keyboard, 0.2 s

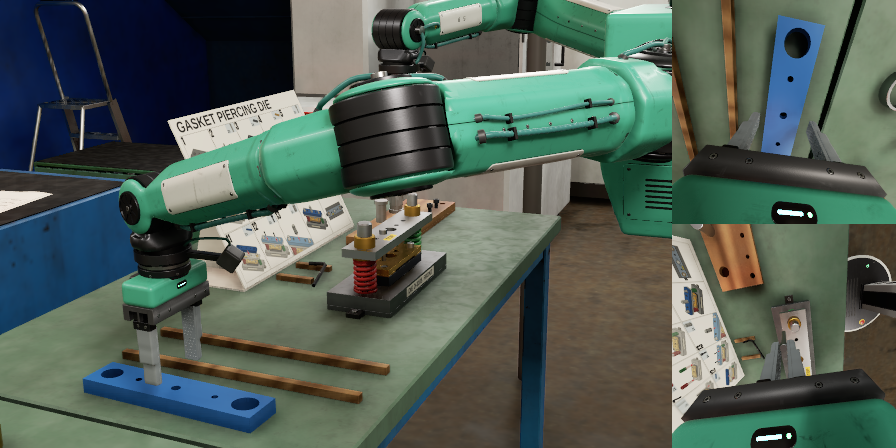R 104 293 1560, 0 100 0, 90 0 -43, 10. L -217 457 1038, 1 100 1, -47 1 -88, 70. Base. Camera 513, -1 26 96, 100 3 0

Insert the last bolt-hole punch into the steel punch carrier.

R> a6 f10 s41 x10
